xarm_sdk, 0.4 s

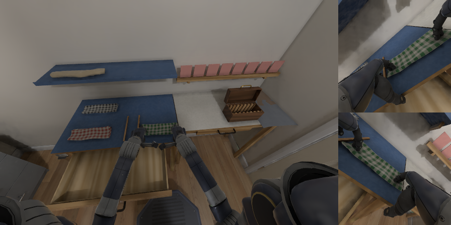R 455 -78 805, 20 1 -98, 98 4 20, 86, tips 15 -3 124, 24 97 125, 6 100 125, -10 40 66, -22 39 60. L 466 115 805, 20 -1 -98, -98 3 -20, 86, tips 15 3 124, 24 -97 125, 6 -100 125, -10 -40 66, -21 -39 60. Base. Head -6 49. Camera 109 -8 1443, 66 -7 -75, -10 -100 0
right.set_servo_cartesian([454.9, -77.9, 805.2, 168.5, -0.3, 92.7])
right.set_gripper_position(763)
right.move_thumb(15.1, -2.5, 124.3)
right.move_index(23.5, 97.0, 125.0)
right.move_middle(6.4, 100.3, 124.8)
right.move_ring(-9.9, 40.1, 65.6)
right.move_little(-21.6, 38.9, 59.5)
left.set_servo_cartesian([465.6, 115.3, 805.4, -168.6, -0.1, -92.0])
left.set_gripper_position(764)
left.move_thumb(15.0, 2.7, 124.3)
left.move_index(24.0, -97.1, 125.0)
left.move_middle(6.3, -100.0, 124.7)
left.move_ring(-9.7, -40.4, 65.7)
left.move_little(-21.3, -39.1, 59.6)
base.move(0.0, 0.0, 0.0)
head.move(-5.7, 48.7)

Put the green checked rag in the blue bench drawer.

right.set_servo_cartesian([457.2, -77.0, 803.4, 167.6, -0.2, 92.7])
right.set_gripper_position(441)
right.move_thumb(15.1, 13.2, 124.2)
right.move_index(23.6, 75.5, 124.9)
right.move_middle(6.3, 80.6, 124.7)
right.move_ring(-10.0, 40.8, 65.2)
right.move_little(-21.1, 39.5, 58.9)
left.set_servo_cartesian([457.9, 114.7, 803.3, -167.7, -0.2, -92.0])
left.set_gripper_position(576)
left.move_thumb(14.9, 1.1, 124.9)
left.move_index(24.1, -76.7, 125.8)
left.move_middle(6.5, -81.1, 125.5)
left.move_ring(-9.7, -40.6, 65.8)
left.move_little(-20.6, -38.9, 59.2)
base.move(0.1, 0.0, 0.0)
head.move(-5.8, 48.7)
